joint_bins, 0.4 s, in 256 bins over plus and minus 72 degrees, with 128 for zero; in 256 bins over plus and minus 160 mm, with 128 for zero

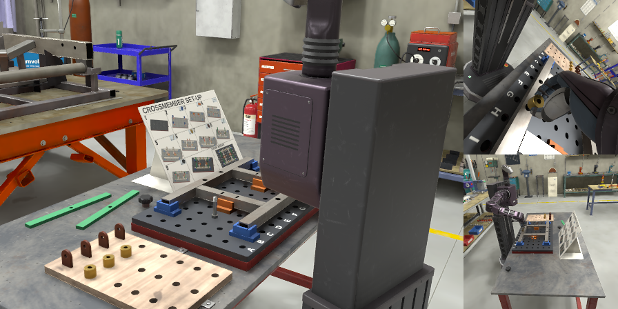R joints 81 79 -102 98 126 -72 -99, 353 -311 95, -3 2 -100, -27 96 2, 18, tips 12 23 104, 19 55 105, 4 52 105, -8 36 47, -18 35 43. Torso joints 694. Base. Camera -511 719 588, 70 -64 -31, -67 -74 3

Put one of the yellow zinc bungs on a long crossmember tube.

127 127 128 126 127 128 126 10 128 128 128 128 128 128 128 128 128 128 128 128 128 128 128 128 128 128 128
